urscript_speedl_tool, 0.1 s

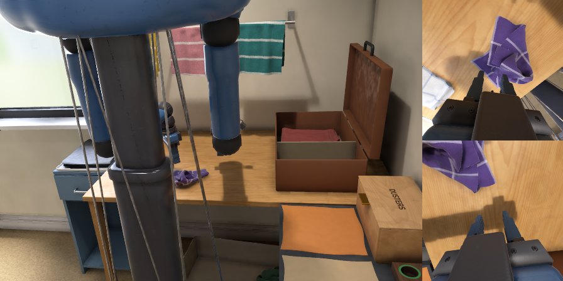R -10 651 1458, -12 99 12, -4 -13 99, 44. L -208 667 1434, 10 100 -1, 37 -4 -93, 39. Base. Camera 1516, -3 38 92, 100 8 0

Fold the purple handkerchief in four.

speedl(in_tool([0.072, 0.019, 0.048, 0.16, 0.02, -0.13]), a=5) # right
rq_move(136) # right
speedl(in_tool([0.001, -0.045, 0.017, -0.09, 0.03, 0.66]), a=5) # left
rq_move(150) # left
set_base([0.000, 0.000, 0.00])
